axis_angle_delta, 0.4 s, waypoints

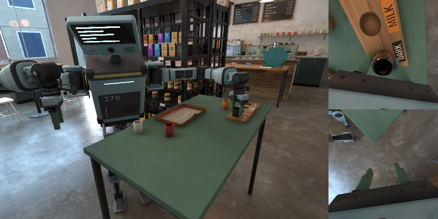R 461 -280 153, 1 -1 -100, 100 2 1, 60. L 421 662 45, -1 1 -100, 100 0 -1, 58. Base. Camera 1218 -70 437, -89 29 -34, 32 95 -3

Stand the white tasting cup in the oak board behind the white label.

right position: 0.0 0.0 0.0
left position: 0.0 0.0 0.0; rotation: -0.80 0.60 0.03 0.2; gripper: 6.6
